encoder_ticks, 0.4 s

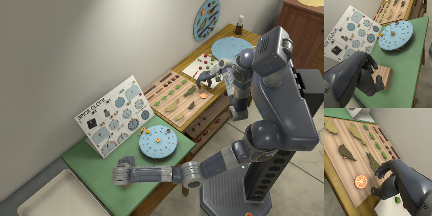R joints 48 -2 26 116 34 -96 -56, 259 -442 64, 0 0 -100, 99 -16 0, 33, tips 15 23 125, 24 71 125, 6 71 125, -10 40 66, -21 39 60. L joints 15 63 -4 40 42 -103 -84, 616 219 157, 0 0 -100, -14 99 0, 9, tips 17 -30 106, 18 -64 108, 7 -44 74, -10 -40 66, -21 -39 60. Torso joints 607. Base. Camera 353 738 1296, 11 -62 -77, -99 -9 -7
2595,2030,2347,3368,2436,960,1415,33,15,23,125,24,71,125,6,71,125,-10,40,66,-21,39,60,2213,2769,2000,2508,2525,878,1088,9,17,-30,106,18,-64,108,7,-44,74,-10,-40,66,-21,-39,60,607,0,0,2048

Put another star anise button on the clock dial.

2727,2192,2418,3214,2394,866,1252,33,15,23,125,24,71,125,6,71,125,-10,40,67,-22,39,60,2213,2769,2000,2509,2525,877,1088,9,17,-30,106,18,-64,108,7,-44,73,-10,-40,66,-21,-39,60,607,0,0,2048
